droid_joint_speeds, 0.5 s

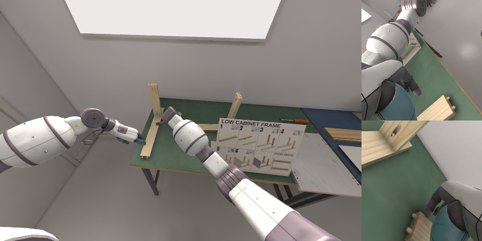R joints 44 2 -43 76 -12 -83 34, 757 24 819, -1 -34 -94, 100 0 -1, 35, tips 22 19 149, 23 94 146, 9 55 80. L joints 40 68 -47 115 -86 54 111, 526 271 936, 26 -2 -97, 7 100 0, 49, tips 21 -11 153, 22 -105 155, 8 -54 93. Torso joints 557. Base. Head 2 46. Camera 124 3 1539, 70 3 -72, 4 -100 0

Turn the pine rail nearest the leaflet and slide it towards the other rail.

[0.00, 0.00, 0.00, -0.02, 0.00, 0.01, 0.00, 0.70, -0.002, -0.024, 0.004, -0.003, 0.022, 0.004, 0.000, 0.001, 0.003, 0.00, 0.00, 0.00, 0.00, 0.00, 0.00, 0.00, 0.59, 0.000, 0.000, 0.000, 0.000, 0.000, 0.000, 0.000, 0.000, 0.000, 0.000, 0.000, 0.000, 0.000, 0.00, 0.00]
